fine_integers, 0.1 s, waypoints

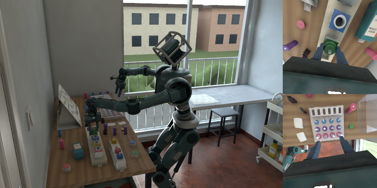R 444 -317 200, 26 -4 -96, 33 -94 13, 62. L 610 161 99, -1 0 -100, 95 31 -1, 38. Base. Camera 431 1626 853, -9 -94 -32, -100 10 1
44423,-31741,20036,29861,5276,3843,6228,61044,16099,9888,-18458,-25357,150,3823,0,0,0

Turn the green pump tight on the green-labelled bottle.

44421,-31746,20032,29867,5384,3835,6228,61076,16088,9905,-18666,-25224,135,2283,2,4,1
